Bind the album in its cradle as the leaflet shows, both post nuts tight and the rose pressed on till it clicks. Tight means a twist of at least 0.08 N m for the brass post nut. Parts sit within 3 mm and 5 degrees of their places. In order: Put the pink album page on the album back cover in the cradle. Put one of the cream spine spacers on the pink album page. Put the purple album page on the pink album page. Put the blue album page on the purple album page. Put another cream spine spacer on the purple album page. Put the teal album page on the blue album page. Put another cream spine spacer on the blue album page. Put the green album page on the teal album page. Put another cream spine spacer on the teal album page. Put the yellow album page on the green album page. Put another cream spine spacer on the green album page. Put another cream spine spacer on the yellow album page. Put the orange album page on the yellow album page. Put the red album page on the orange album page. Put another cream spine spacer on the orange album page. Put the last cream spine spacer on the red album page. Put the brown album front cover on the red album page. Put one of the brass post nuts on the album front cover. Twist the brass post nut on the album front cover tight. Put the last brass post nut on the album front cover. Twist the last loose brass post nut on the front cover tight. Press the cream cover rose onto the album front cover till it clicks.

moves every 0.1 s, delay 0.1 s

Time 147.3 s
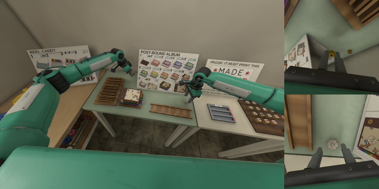C550 R582639353500600500491500600052e647572287 L478630410533593519452499588017e398575327

L493492464499482500500
L493492463499481500500
L493492463499482500500
L492494460499483500500
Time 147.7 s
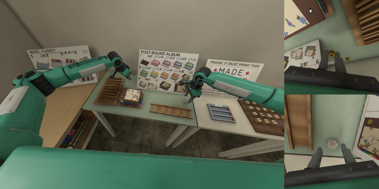C550 R582639354500600500491500600052e647572287 L474626392526592528427500568017e386573321

L492496459500485500500e483498488
L492500464500491500500e485498489
L493503473
L496503485499499500500
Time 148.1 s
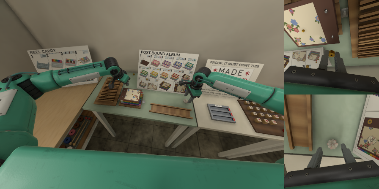C550 R582639354500600500491500600052e647572287 L472625377520592533414500552017e378572315

hold
L500500499
hold
hold
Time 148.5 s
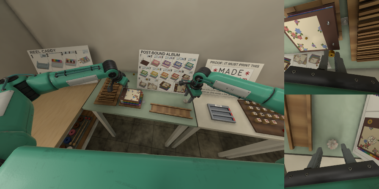C550 R582640354500600500491500600052e647572287 L470626372519593533414500550017e376572313

hold
L499499498
L498500496
L497501495
L496501494
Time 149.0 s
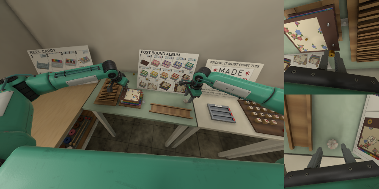C550 R582639354500600500491500600052e647572287 L470626371519593533414500550017e376573313

L496500494
L497500495
L497501495
L497501495
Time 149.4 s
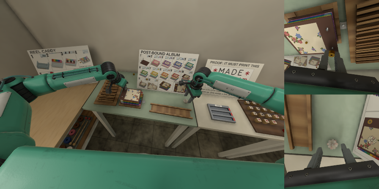C550 R582639354500600500491500600052e647572287 L469627369519593533414500550017e374573312

L497501496
L498501497
L499502498
L500503499
